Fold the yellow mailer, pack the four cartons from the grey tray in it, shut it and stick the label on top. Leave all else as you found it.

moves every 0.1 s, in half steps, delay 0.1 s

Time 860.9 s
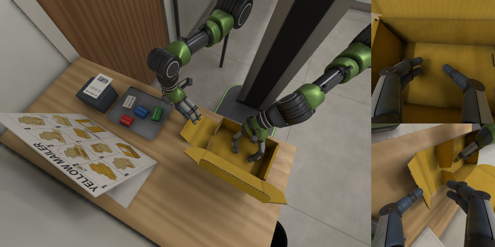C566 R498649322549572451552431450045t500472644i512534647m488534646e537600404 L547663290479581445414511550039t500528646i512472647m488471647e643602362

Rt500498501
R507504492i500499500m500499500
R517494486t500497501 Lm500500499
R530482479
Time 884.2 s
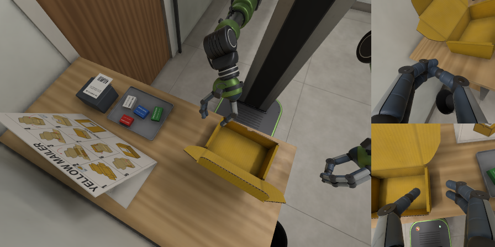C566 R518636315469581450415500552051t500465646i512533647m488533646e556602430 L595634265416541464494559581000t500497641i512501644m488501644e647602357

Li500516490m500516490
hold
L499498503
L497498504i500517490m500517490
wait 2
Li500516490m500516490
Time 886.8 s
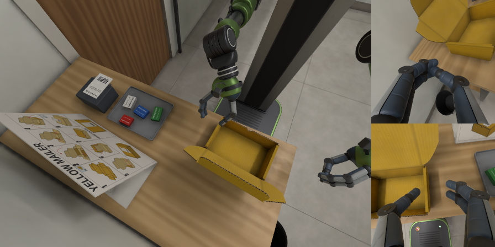C566 R517636316468581450415499553051t500465646i512533647m488533646e556602431 L593635265416541465494558581000t500497641i512501644m488501644e646602357

B502467481
Li500517490m500517490 B502477487
hold
hold
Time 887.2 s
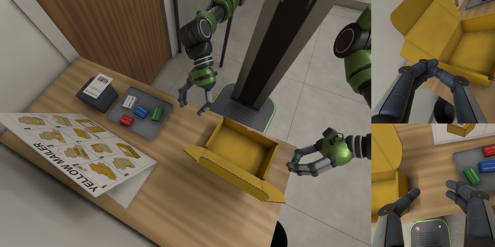C566 R498636327467581451418501557051t500465646i512533647m488533646e546602439 L572634273415542468499559581000t500497641i512501644m488501644e632602361

Li500516490m500516490
hold
hold
R488502507 Li500517490m500517490
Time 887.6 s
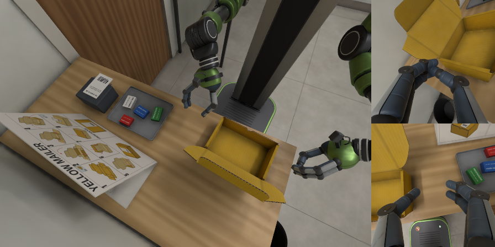C566 R503636325466581452418499557051t500465646i512533647m488533646e546602439 L577635271414541469498558581000t500497641i512501644m488501644e633602361

hold
hold
Li500516490m500516490
hold
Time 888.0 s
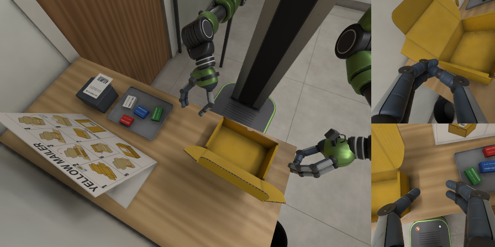C566 R501636326467581452418500557051t500465646i512533647m488533646e545602439 L575634272415541468499559581000t500497641i512501644m488501644e632602361

hold
Li500517490m500517490
hold
hold
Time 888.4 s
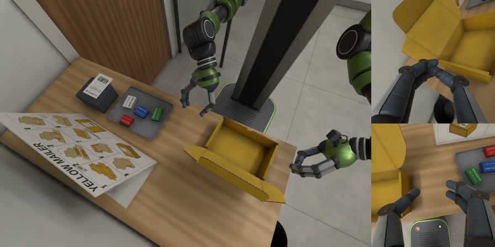C566 R501636326466581452418500557051t500465646i512533647m488533646e545602439 L575634272414541469498559581000t500497641i512501644m488501644e632602361

Li500516490m500516490
hold
hold
Li500517490m500517490
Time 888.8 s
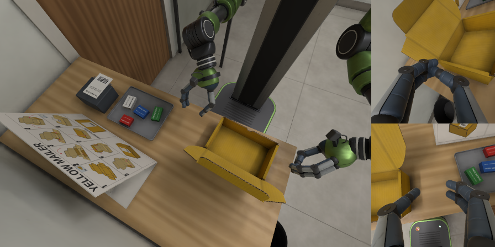C566 R501636326467581452418500557051t500465646i512533647m488533646e545602439 L575634272414541469498559581000t500497641i512501644m488501644e632602361

hold
hold
Li500516490m500516490
hold
hold
Li500517490m500517490
hold
hold
Li500516490m500516490
hold
hold
Li500517490m500517490
hold
hold
Li500516490m500516490
hold
hold
Li500517490m500517490
hold
hold
Li500516490m500516490
hold
hold
Li500517490m500517490
hold
hold
Li500516490m500516490
hold
hold
Li500517490m500517490
hold
hold
Li500516490m500516490
hold
hold
Li500517490m500517490
hold
hold
Li500516490m500516490
hold
hold
Li500517490m500517490
hold
hold
Li500516490m500516490
hold
Li500517490
Lm500517490
hold
hold
Li500516490m500516490
hold
hold
Li500517490m500517490
hold
hold
Li500516490m500516490
hold
Li500517490
Lm500517490
hold
hold
Li500516490m500516490
hold
hold
Li500517490m500517490
hold
hold
Li500516490m500516490
hold
Li500517490
Lm500517490
hold
hold
Li500516490m500516490
hold
Li500517490
Lm500517490
hold
hold
Li500516490m500516490
hold
Li500517490
Lm500517490
hold
hold
Li500516490m500516490
hold
Li500517490
Lm500517490
hold
hold
Li500516490m500516490
hold
Li500517490
Lm500517490
hold
hold
Li500516490m500516490
hold
Li500517490
Lm500517490
hold
hold
Li500516490m500516490
hold
Li500517490
Lm500517490
hold
hold
Li500516490m500516490
hold
Li500517490
Lm500517490
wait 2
Li500516490m500516490
hold
Li500517490
R491498501t500499500i500501500m500502500 L502498503500498500500m500517490
R451498498506496499500 L508498505504494500500
R410498495512492497500 L513500506507488500500
